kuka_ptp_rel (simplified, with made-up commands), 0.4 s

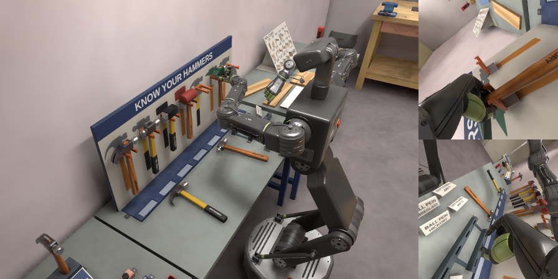R joints 48 99 -63 113 129 -51 -99, 357 -375 200, 35 0 -94, 0 100 0, 17, tips 15 25 124, 16 69 125, 6 44 75, -10 40 66, -21 39 60. L joints 82 -10 -89 68 -2 -39 -2, 622 -249 357, 100 -3 -9, 3 100 1, 12, tips 18 -28 124, 17 -65 125, 7 -45 63, -10 -43 56, -22 -42 51. Torso joints 444. Base. Camera -203 1145 1186, 43 -66 -62, -85 -53 -2

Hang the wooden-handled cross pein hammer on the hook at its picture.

R: PTP_REL {A1 -0.01, A2 -0.04, A3 -0.04, A4 -0.16, A5 0.10, A6 -0.06, A7 -0.16}
R: GRIP(16.5)
L: PTP_REL {A1 -0.27, A2 -0.67, A3 -0.55, A4 -0.42, A5 -2.36, A6 -1.25, A7 -0.19}
L: GRIP(44.7)
L: SET_thumb({thumb_x -2.7, thumb_y 19.3, thumb_z -0.5})
L: SET_index({index_x -2.3, index_y -21.9, index_z -1.1})
L: SET_middle({middle_x 0.0, middle_y 2.3, middle_z 7.6})
L: SET_ring({ring_x 0.2, ring_y 2.8, ring_z 6.8})
L: SET_little({little_x 0.5, little_y 2.1, little_z 6.4})
